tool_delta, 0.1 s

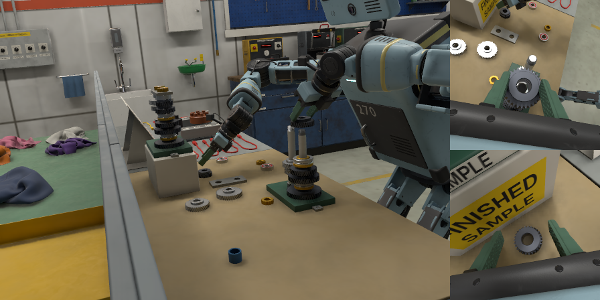R -113 410 1416, -70 71 6, 8 0 100, 72. L 200 214 1106, -33 70 63, 88 0 47, 47. Base. Camera 475, -2 26 97, 100 8 0

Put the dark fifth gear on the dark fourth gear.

R496499506499501501500 L500501499500500500488
